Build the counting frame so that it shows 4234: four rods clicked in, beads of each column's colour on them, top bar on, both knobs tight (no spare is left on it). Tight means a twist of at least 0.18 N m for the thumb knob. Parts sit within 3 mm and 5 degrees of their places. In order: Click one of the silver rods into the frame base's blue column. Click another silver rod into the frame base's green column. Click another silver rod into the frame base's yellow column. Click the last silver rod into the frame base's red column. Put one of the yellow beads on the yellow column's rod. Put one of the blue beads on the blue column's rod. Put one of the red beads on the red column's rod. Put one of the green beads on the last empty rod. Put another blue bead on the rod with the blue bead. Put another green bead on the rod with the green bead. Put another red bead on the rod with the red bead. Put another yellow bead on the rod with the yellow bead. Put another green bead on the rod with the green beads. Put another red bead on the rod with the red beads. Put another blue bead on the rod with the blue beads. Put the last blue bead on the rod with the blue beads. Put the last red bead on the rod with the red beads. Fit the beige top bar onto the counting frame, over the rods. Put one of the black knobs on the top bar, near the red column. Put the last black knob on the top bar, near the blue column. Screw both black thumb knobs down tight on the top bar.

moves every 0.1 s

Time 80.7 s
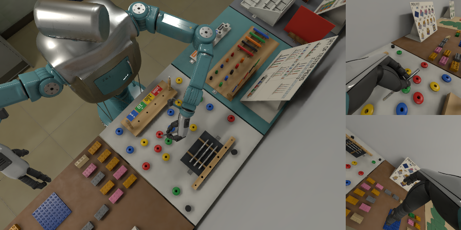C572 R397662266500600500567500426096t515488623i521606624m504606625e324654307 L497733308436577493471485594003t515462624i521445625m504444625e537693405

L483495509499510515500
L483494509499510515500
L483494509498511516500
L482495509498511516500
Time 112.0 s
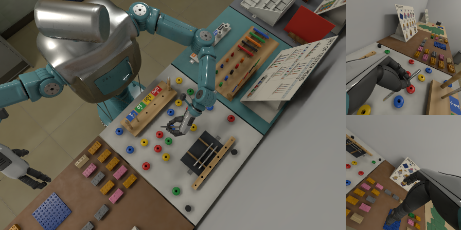C572 R397662266500600500567500426096t515488623i521606624m504606625e324654307 L497730315425565511498482598003t515462624i521445626m503445625e536701406

L485495512502512516500
L485496512502512515500
L485496512501512515500
L484495512501513515500
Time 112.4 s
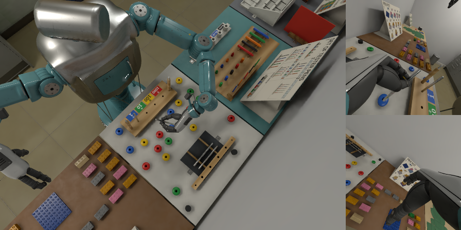C572 R397662266500600500567500426096t515488623i521606624m504606625e324654307 L491727320416549524517481597003t515462624i521445626m503445625e534706403

L483495512502513515500
L483495512502512515500
L482495513501512515500
L481495514501513515500
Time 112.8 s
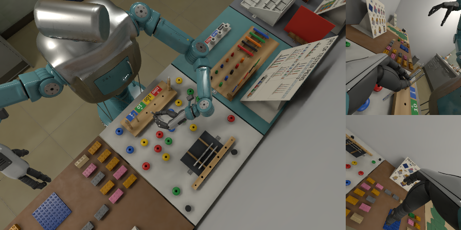C572 R397662266500600500567500426096t515488623i521606624m504606625e324654307 L484724326413529540538485591003t515462624i521445626m503445625e530713399

L481494514502513515500
L480494514502512515500e487520493
L480495515502511515500e484524494
L481501515501510512500e484525497
